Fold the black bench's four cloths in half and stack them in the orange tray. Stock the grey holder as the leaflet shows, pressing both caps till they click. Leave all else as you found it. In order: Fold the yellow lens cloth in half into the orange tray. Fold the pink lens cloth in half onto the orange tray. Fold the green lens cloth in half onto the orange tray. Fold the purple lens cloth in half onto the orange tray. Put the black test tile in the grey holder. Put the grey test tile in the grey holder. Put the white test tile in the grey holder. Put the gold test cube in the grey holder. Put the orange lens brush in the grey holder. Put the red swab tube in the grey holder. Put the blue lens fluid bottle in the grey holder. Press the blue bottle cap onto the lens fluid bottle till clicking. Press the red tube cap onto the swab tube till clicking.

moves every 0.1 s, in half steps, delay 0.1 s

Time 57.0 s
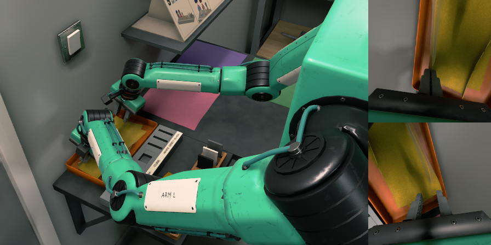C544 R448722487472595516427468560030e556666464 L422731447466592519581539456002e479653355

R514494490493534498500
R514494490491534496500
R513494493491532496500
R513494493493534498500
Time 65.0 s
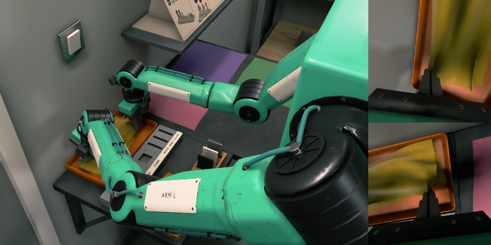C544 R461728481501600500551500586003e547668447 L422731446466592519581539456002e479653355

R488498511502508500500
R493506506500506500500
R502516500500504502500
R508524498500504502500
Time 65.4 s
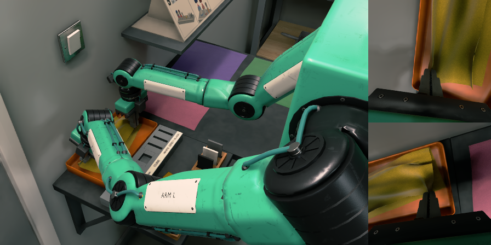C544 R459730483501600500555499584003e545667448 L422731446466592519581539456002e479653355

R508522498500506500500
R504514499
hold
hold
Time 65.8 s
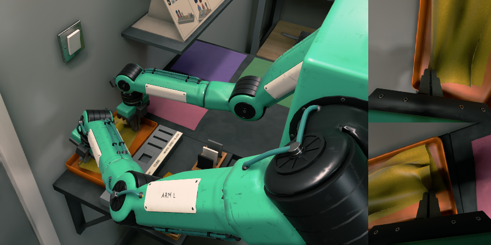C544 R460733483501600500557499582003e545667448 L422731446466592519581539456002e479653355

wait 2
R503506497
R503516497
R503514497
R501506498
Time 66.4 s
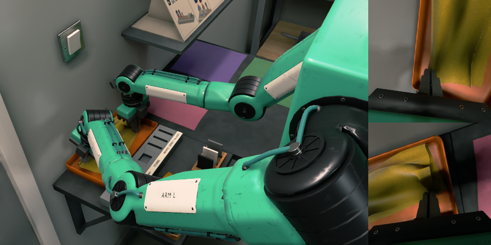C544 R460735483501600500557500582003e545667448 L422731446466592519581539456002e479653355

R503504497
R503502497
R507502494500498500500
R512502491500496500500
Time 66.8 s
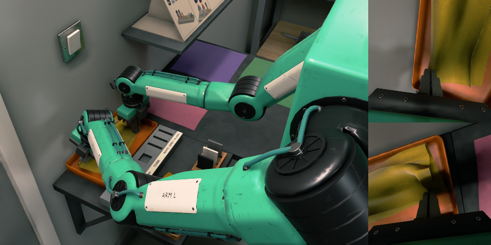C544 R460735483501600500557500582003e545667447 L422731446466592519581539456002e479653355

R514500488500496500500
R514500488500494498500
R514502488500494498500
R514500488500496500500
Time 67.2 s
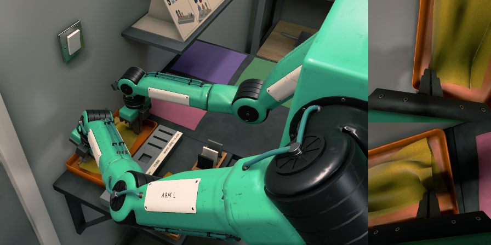C544 R462735481501600500553499585003e548669446 L422731446466592519581539456002e479653355

R513500486500496500500
R513502486500494500500
R514502488
R514500488500496498500
